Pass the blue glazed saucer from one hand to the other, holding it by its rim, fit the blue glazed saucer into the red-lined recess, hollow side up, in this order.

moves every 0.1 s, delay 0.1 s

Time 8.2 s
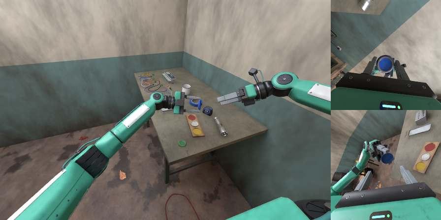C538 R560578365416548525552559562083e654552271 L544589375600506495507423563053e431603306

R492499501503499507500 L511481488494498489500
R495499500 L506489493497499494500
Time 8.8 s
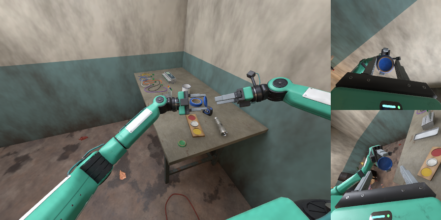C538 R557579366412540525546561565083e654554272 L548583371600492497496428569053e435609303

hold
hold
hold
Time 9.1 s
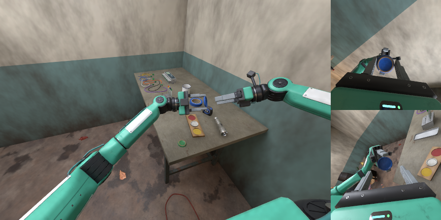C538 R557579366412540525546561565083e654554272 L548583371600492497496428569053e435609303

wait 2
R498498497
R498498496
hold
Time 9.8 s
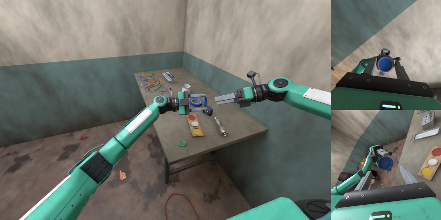C538 R557578366412540525547561565083e654554272 L548583371600492497496428569053e435609303

R487503503
R475507507500499499500
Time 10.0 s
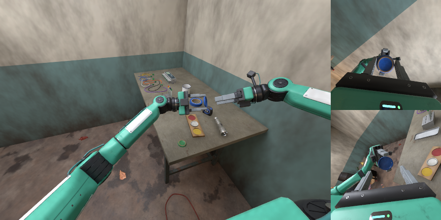C538 R557578366412540526547561565083e654554272 L548583371600492497496428569053e435609303

R474508508
R481505506
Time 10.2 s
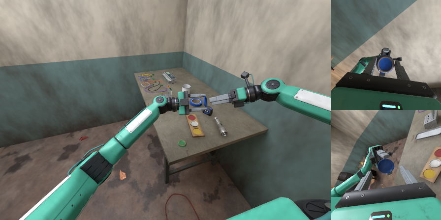C537 R551580368412541524546560565083e653559277 L548583371600492497496428569053e435609303

R489502502
R494500499
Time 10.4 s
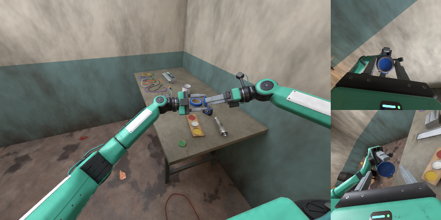C538 R548582369412541524546560565083e652563280 L548583371600492497496428569053e435609303

hold
hold
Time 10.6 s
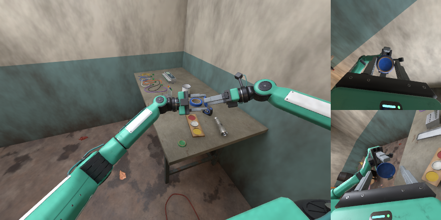C538 R547582369412541525546560565083e651564281 L548583371600492497496428569053e435609303

R499499499500500500464
hold
hold
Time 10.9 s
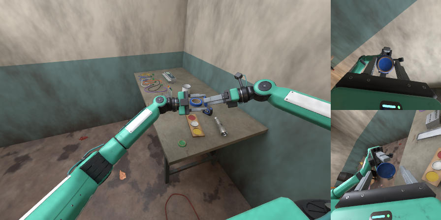C538 R547582369412541525546560565083e651564281 L548583371600492497496428569053e435609303

hold
hold
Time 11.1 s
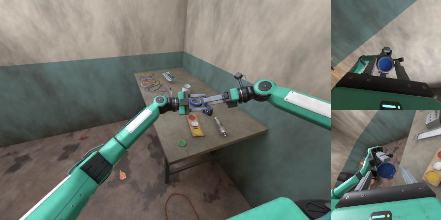C538 R547582369412541525546560565083e651564281 L548583371600492497496428569053e435609303

hold
hold
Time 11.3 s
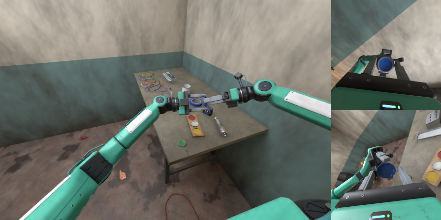C538 R547582369412541525546560565058e651564282 L548583371600492497496428569053e435609303

hold
hold
R499498498500500500492
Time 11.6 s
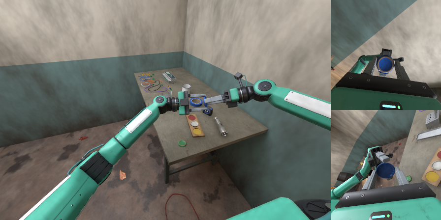C538 R547582369412541525546560565053e651564282 L548583371600492497496428569053e435609303

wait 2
L499499499500500500521
hold
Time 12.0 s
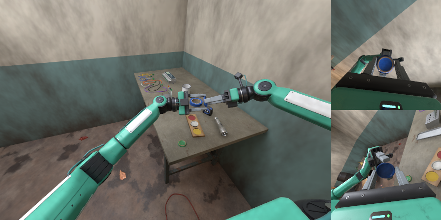C538 R547582369412541525547560565053e651564281 L548583371600492497496428569053e435609303

hold
hold
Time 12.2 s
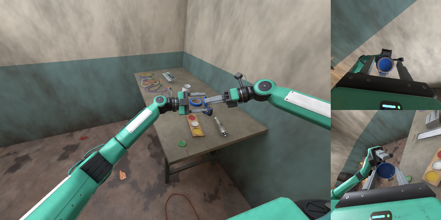C538 R547582369412541525546560565053e651564281 L548583371600492497496428569074e435609303

R503499499500500498500 L495500499
R508499499499500495500 L487503502
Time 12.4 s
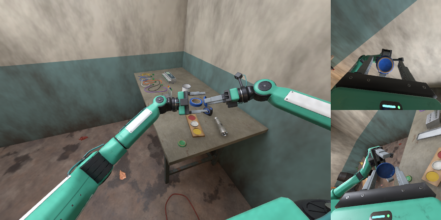C538 R547582369412541525546561565053e651564281 L548583371600492497496428569074e435609303

R511502502497499491500 L476506504
R510507508495499486500 L467507505
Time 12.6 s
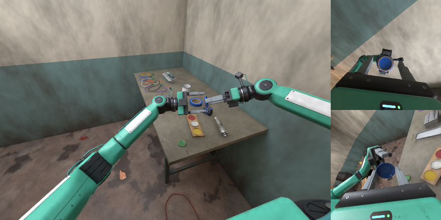C538 R548582369413544524548559564053e651564281 L546584372600492497496428569074e433610303

R508514517495499483500 L463507506
R505519525495500481500 L463507506e480502496
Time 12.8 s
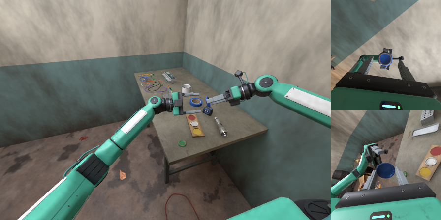C537 R551583371417552522553557563053e650566284 L540586373600492497496428569074e430611302

R503524530495499481500 L468506504
R500527535494499481500 L475503502
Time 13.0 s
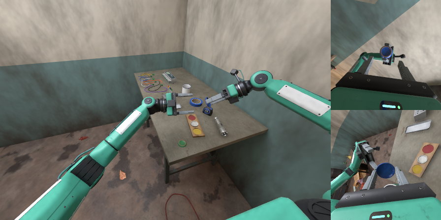C538 R552587376425563519559552561053e647572291 L532587375600492497496428569074e425612301

R497530538495499482500 L484501499
R495532539495499482500
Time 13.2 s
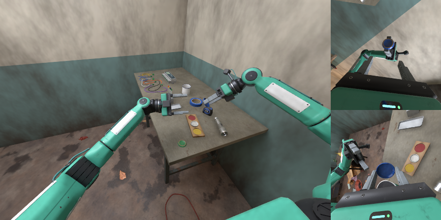C538 R553593383434573515565547560053e641578301 L527588375600492497496428569074e422613300

R494534539495500482500
R493534539496500482500
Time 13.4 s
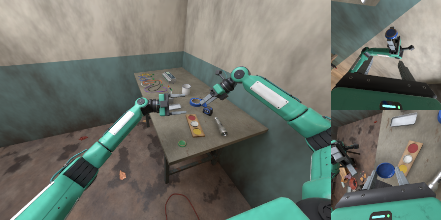C538 R552600392443581512570541559053e633582311 L525589375600492497496428569074e421613300

R492535539496499482500 L500499499
R492536538496499482500e452498539
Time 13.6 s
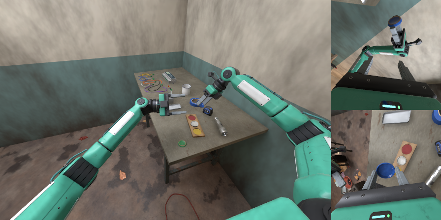C538 R551607400454588508575534557053e624583319 L525589375600492497496428569074e421613300

R492537536495499482500
R494536533495499482500 L499499498
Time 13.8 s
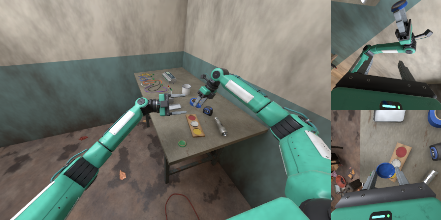C538 R550615408465594504578526557053e614583327 L525589375600492497496428569074e421613300

R495537528496499481500
R496535522496499481500
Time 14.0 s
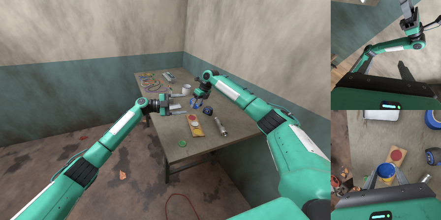C538 R549623416477597500580519557053e604583334 L525589375600492497496428569074e421613300

R498530514496498483500
R500522507497498485500
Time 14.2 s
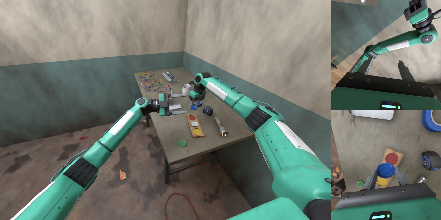C538 R548631421490599496582510557053e594582338 L525589375600492497496428569074e422613300

R502514502498499490500
hold
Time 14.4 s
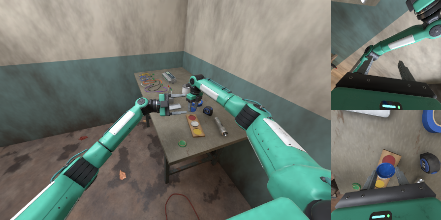C538 R548636423501600493582503558053e587582341 L525589375600492497496428569074e422613299

R500500499500500499500
hold
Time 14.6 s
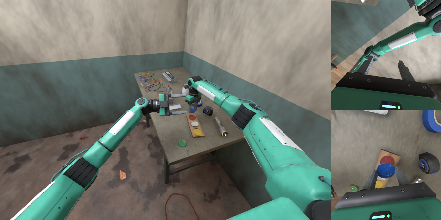C538 R548638423505600492581501558053e585582342 L525589375600492497496428569074e422613299

hold
hold
R502506498
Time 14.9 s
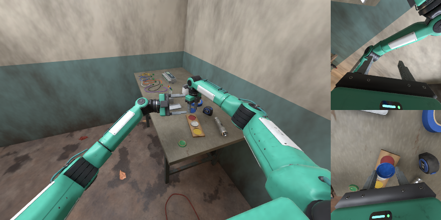C538 R548638423505600493581500558053e584582342 L525589375600492497496428569074e422613300

R505514498
R506519498
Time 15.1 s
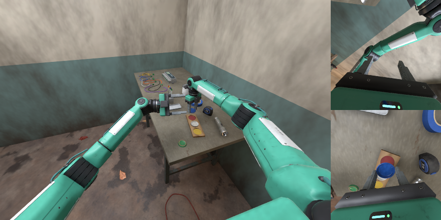C538 R549639423505600493581500558053e585582342 L525589375600492497496428569074e422613300

R503519499
R501520498
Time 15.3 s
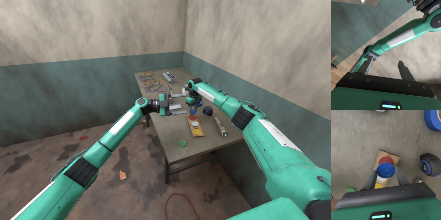C538 R550643423505600492582500558053e585584341 L525589375600492497496428569074e422613300

R500521498
R500518498
